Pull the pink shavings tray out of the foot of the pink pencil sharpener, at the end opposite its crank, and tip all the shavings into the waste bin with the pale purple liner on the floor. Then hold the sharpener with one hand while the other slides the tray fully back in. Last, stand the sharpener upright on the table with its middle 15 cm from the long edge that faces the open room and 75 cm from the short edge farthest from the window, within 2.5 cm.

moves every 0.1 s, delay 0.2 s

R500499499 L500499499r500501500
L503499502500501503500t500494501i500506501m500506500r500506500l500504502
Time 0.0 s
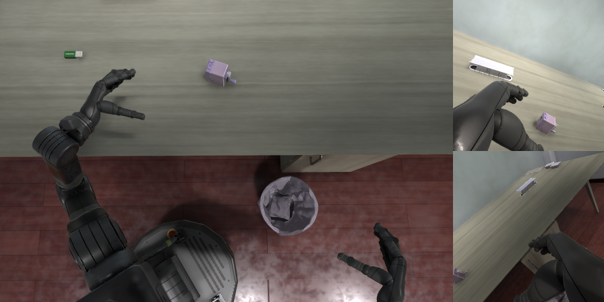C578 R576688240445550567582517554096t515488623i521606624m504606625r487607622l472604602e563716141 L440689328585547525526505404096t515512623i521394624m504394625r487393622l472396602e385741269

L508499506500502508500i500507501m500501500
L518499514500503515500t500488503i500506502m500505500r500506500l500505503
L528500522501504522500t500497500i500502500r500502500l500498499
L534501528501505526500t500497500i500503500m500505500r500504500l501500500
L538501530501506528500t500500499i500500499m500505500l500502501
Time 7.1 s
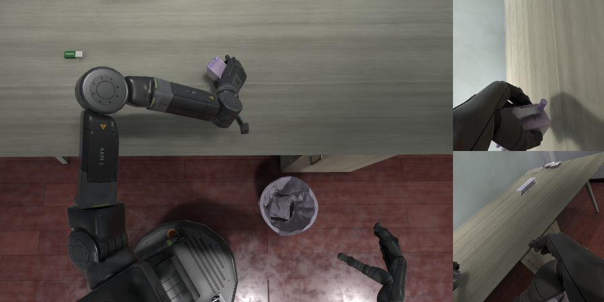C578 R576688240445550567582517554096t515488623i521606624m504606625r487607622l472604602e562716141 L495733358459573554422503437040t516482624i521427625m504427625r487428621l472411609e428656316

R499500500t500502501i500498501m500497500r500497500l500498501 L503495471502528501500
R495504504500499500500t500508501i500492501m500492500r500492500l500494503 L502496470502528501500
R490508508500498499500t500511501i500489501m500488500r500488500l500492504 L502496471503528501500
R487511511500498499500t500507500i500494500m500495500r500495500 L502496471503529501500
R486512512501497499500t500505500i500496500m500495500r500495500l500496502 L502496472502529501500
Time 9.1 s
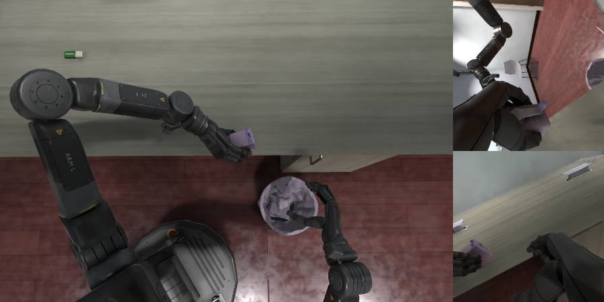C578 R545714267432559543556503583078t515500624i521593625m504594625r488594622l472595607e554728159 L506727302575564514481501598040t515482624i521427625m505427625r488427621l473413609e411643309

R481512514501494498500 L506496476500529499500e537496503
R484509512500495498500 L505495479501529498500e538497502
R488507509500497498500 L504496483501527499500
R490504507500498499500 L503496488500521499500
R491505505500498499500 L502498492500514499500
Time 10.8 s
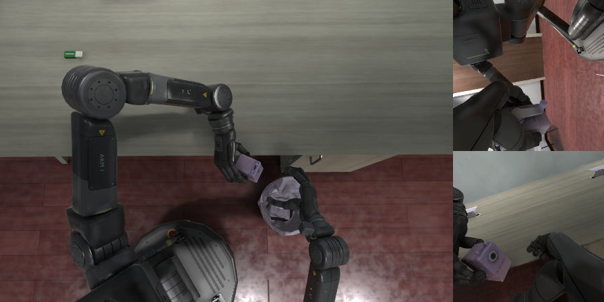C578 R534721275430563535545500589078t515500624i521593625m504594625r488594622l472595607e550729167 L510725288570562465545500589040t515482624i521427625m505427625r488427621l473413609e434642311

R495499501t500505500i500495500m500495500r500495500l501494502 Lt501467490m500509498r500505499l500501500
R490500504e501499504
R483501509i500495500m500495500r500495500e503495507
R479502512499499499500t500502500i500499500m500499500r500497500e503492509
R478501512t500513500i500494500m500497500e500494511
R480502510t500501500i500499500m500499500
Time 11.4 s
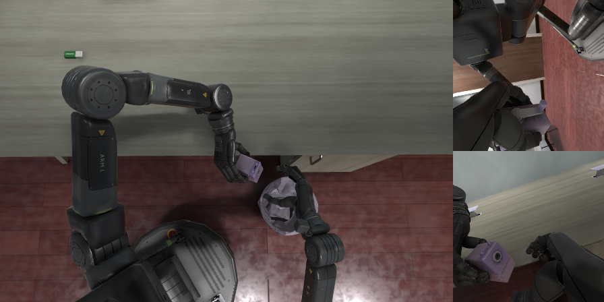C578 R530722278430563535545500589068t515505624i521588625m504588625r488589622l473589609e551727169 L510725288570562465545500589040t515482624i521427625m504426625r488427621l473414609e434642311

R483503508t500510500i500494500m500496500
R485502506t500499500i500498500r500497500l500497500
R489501504t500502500i500499500m500499500r500496500
R493500502t500497500m500498500
R497500500
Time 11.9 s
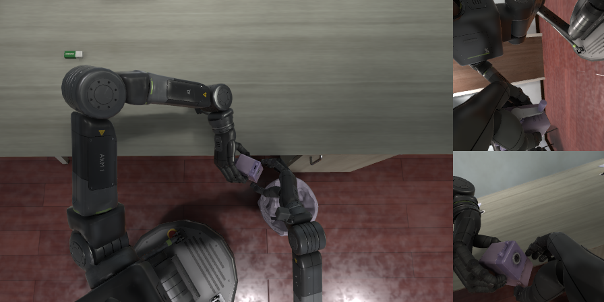C578 R520724283431563534544501590055t515513625i521582625m504585625r488586622l473587609e549728174 L510725288570562465545500589040t515482624i521427625m504426625r488427621l472414609e434642311

hold
hold
hold
Rt500504500i500495500m500495500r500495500l500495500
R500498499
Ri500495500m500495500r500495500l500495500
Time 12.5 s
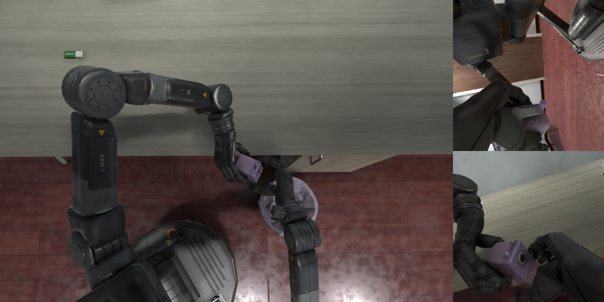C578 R519724284431563534544501590055t515511625i521582625m504582625r488583622l473585609e549728174 L510725288570562465545500589040t515482624i521427625m504426625r488427621l473414609e434642311

Rt500504500i500495500m500495500r500495500l500495500
Rt500504500i500495500m500495500r500495500l500495500 Lt502467490l500501500
Rt500504500i500495500m500495500r500495500l500495500
Rt500500499i500499500m500499500r500494500l500495500
Rt501512498i500494499m500497499l500496500
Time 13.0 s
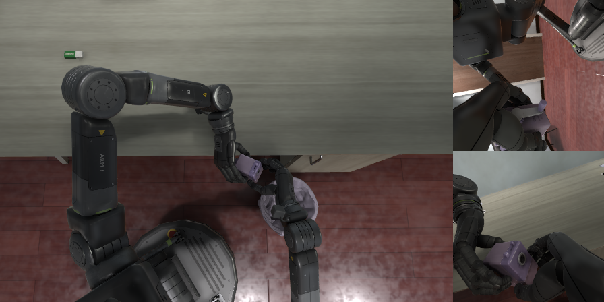C578 R519724284431563534544501590044t515516625i521575626m504575626r488574622l473576609e549728174 L510725288570562465545500589040t515482624i521427625m504426625r488427621l472415609e434642311

R499498498499501498500t502525494i500488497m500494498
R500497497499502496500t502533491i500483496m500491497
R502496496499503497500i499483496m500490497
R505496495500503498500t503532491i499480496m500488497r500496500l500498500
R508496494
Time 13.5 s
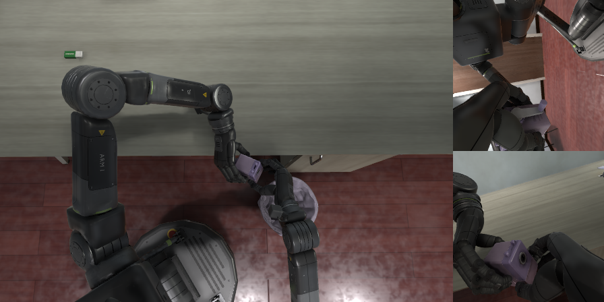C578 R519723283434566535547500589040t515520624i521575625m504575626r488571622l473572609e549727174 L510725288570562465545500589040t515482624i521427625m504426625r488427621l472415609e434642311

R509496495500500500500i500480495
R507496496
Rt502532490i499480495r500500499
R501498498
hold
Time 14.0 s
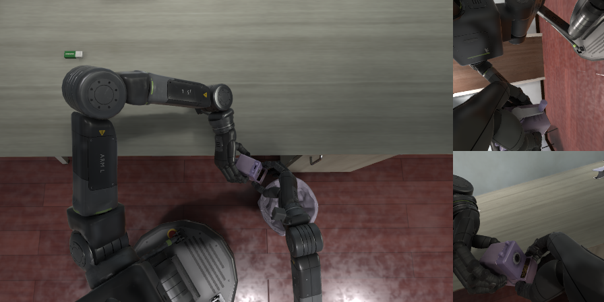C578 R522722282434567535547500588040t516520624i521574626m504575626r487568622l473570609e551726173 L510725288570562465545500589040t515482624i521427625m504426625r487427621l472415609e434642311

hold
R505498496
R509497494
R513496493501500501500
R516496492501499501500
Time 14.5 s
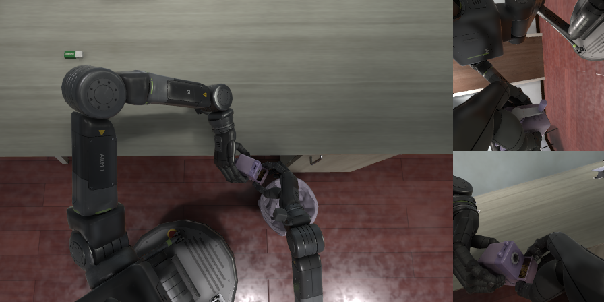C578 R524722281434567535547500588040t516520624i521575626m504575626r487568621l473570609e551726172 L510725288570562465545500589040t515482624i521427625m504426625r487427621l472415609e434642311

R518496490500498502500
R520495489500498502500
R521496488500498502500
R524497488
R529506486500501500500
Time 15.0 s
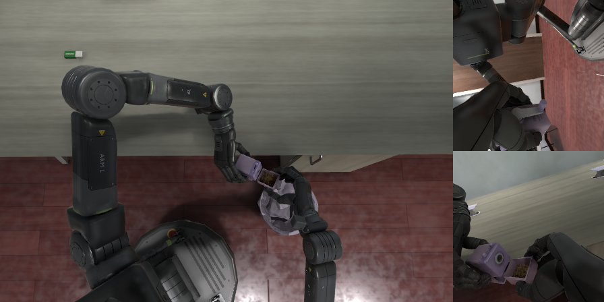C578 R533721277431564534545501589040t515520624i521574626m504575626r487568621l473570609e554724167 L510725288570562465545500589040t515482624i521427625m504426625r487427621l472415609e434642311

R533517484500504499500
R534528482499508498500e497511478
R532535483498510497500
R528542485497512496500
R524547487497514496500
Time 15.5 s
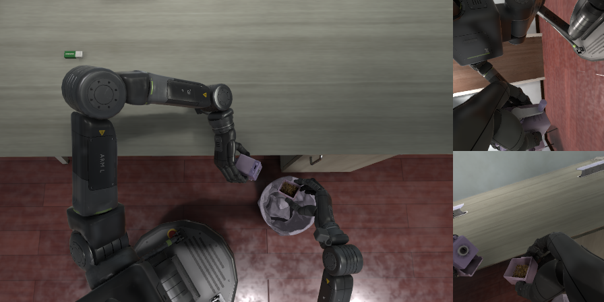C578 R550731270436566539553501585040t515520624i521575626m504575626r487568621l473570609e555727157 L510725288570562465545500589040t515482624i521427625m504426625r487427621l472415609e434642311

R520550488497514496500
R519552489497514496500
R518551489497513496500e483520489
R517548490497512496500t501531490m501488496
R513538492498510497500
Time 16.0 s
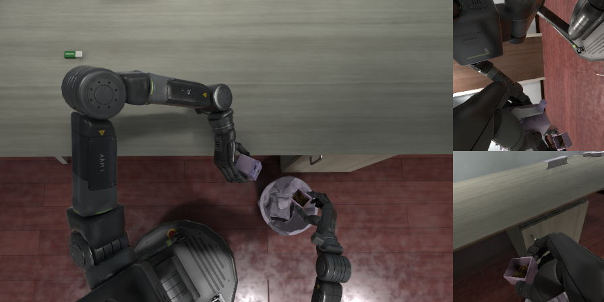C578 R561758264452573549572501570040t515520624i521574626m504575626r487568621l473570609e548736148 L510725288570562465545500589040t515482624i521427625m504426625r487427621l472415609e434642311

R509525495499506497500
R504512497
R502503498500501499500
R500499499
hold
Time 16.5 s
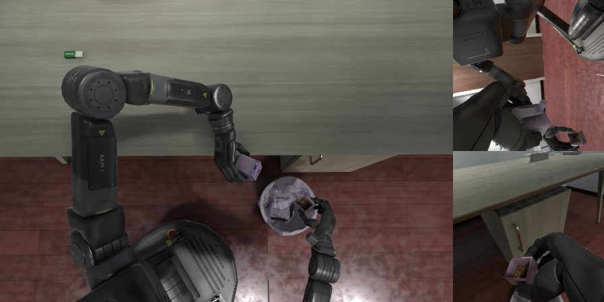C578 R566770262459576551578500562040t514520624i521574626m505575625r487569621l473570609e544740146 L510725288570562465545500589040t515482624i521427625m504426625r487427621l472415609e434642311

hold
hold
R500501499 L500497499
R500505499e507500499 Le500501499
R499509499500500501500t503531491r500500501e511503497 Le498503499
R500512499e512508497 Le496506499
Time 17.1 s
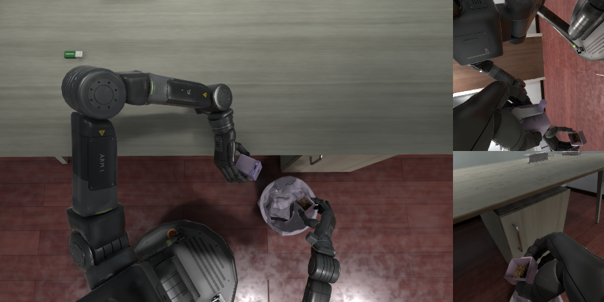C578 R566771262460576552578500562040t514520624i521574626m505575625r487569621l473570609e545740146 L510725288570562465545500589040t515482624i521427625m504426625r487427621l472415609e434642311

R500513499e511513498 L499497499e494507498
R500516499500500500500e511517498 Le493508498
R499518499e511520498 L499497498e492510497
R500520499e510522498 Le492512497
R500521499e510524499 Le493513497
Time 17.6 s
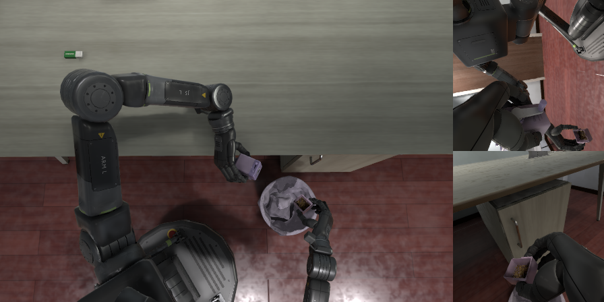C578 R566779262459575551578501562040t515520624i521574626m505575625r487569622l473570609e551747144 L510725288570562465545500589040t515482624i521427625m504426625r487427621l472415609e430646310

R499520499e510525499 Le493513496
R500519499500500500500e511525499 Le493515496
R500518499e511526499 L500498498500501500500e493516496
R500516499e510524500 Le494516496
R500514499t504531491e509521500 Le496514496
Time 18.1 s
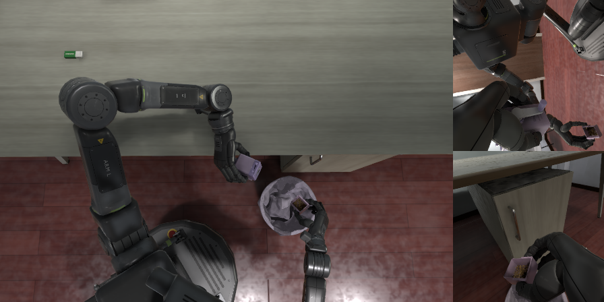C578 R566791262459575551578501562040t515520624i521574626m505575625r487569622l473570609e556761144 L510725288570562465545500589040t515482624i521427625m504426625r487427621l472415609e426653308

R500511500e508517500 L499499499e497512496
R499509499e507514500 Le498510497
R500505499e505509500 L500500499
R500501499501500499500e504504500
R500499500
